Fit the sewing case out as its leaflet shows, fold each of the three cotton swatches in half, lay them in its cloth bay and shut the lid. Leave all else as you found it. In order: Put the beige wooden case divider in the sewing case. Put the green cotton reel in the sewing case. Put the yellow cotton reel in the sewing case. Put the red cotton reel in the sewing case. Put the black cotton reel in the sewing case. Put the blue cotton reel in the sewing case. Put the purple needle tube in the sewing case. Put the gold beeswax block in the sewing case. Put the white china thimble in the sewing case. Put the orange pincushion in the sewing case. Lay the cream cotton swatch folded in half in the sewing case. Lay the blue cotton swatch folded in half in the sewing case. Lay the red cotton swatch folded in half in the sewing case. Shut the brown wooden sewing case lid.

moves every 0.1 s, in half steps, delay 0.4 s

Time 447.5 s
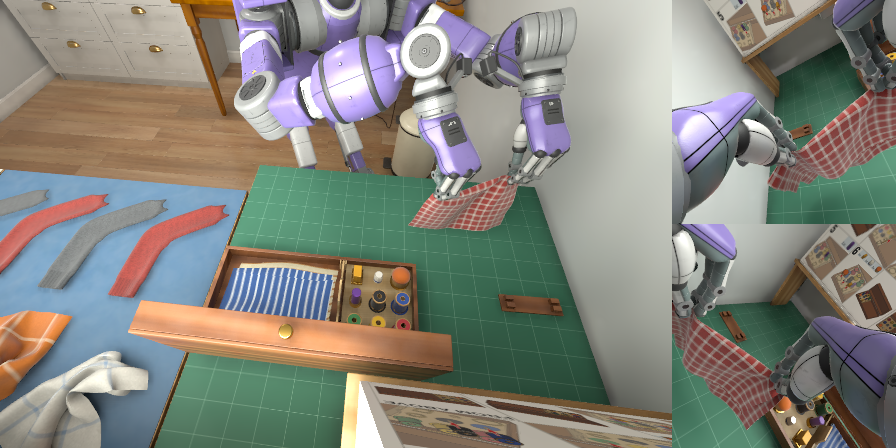C554 R544604346502600498545497411000t515539622i523545624m503543623r490543556e464587384 L579605358501600497479503598000t516460626i524446626m509449627r490457556e595597442

R490498495501496502500
R497500499 L496500500
L500500500
hold
hold
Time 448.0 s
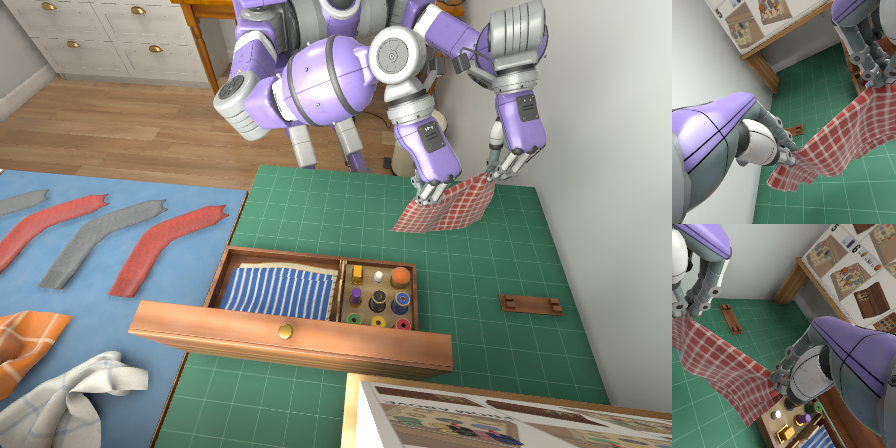C554 R536603343500600500552500414000t515539622i523545624m503543623r490543556e458587384 L570604358500600500471500596000t516460626i524446626m509449627r490457556e591596439

B500500493
B500500481
B500500466
B500500453
B500500441
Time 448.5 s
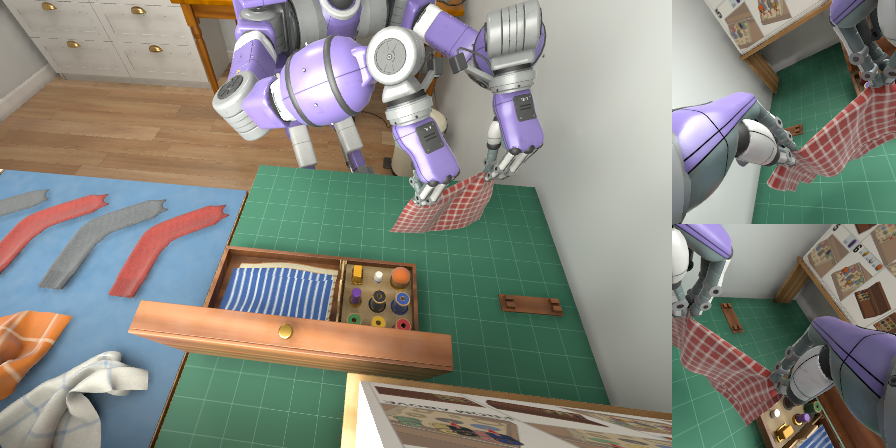C554 R536603343500600500552500415000t515539622i523545624m503543623r490543556e457587384 L570604358500600500472500596000t516460626i524446626m509449627r490457556e591596439

B500500432
B500500427
B500500425
B500500426
B500500430
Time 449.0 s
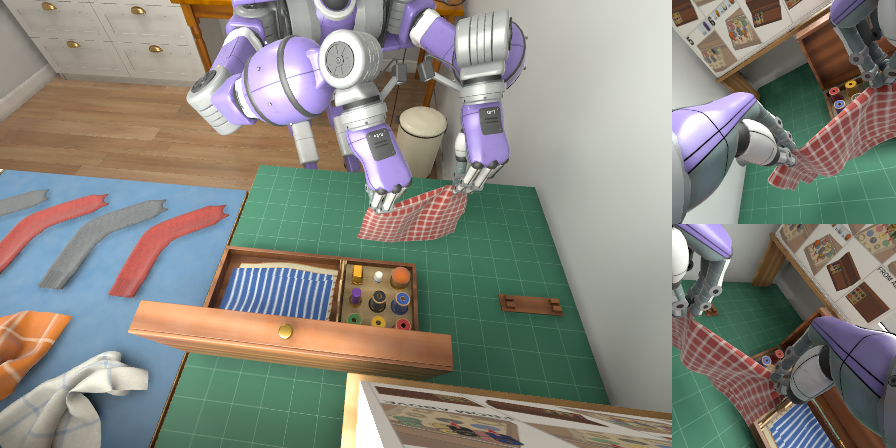C554 R510603337500600500538500407000t515539622i523545624m503543623r490543556e437587392 L546604347500600500487500599000t516460626i524446626m509449627r490457556e578596421

B500500437
B500500445
B500500457
Ri497495497m502501498 B500500471
Ri498496497 B500500486
